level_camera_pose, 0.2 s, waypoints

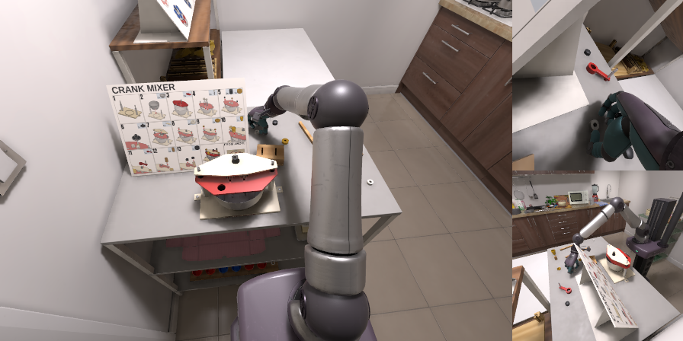R 5 626 704, 0 100 0, -68 0 73, 17, tips 17 24 106, 17 69 107, 6 43 74, -10 40 66, -21 39 60. Base. Camera 633, 0 78 62, 100 0 0
R501656426500600500432500573017t500500500i500500500m500500500r500500500l500500500 B500500500

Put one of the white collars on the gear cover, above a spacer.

R501659426500600500432500573017l500500501
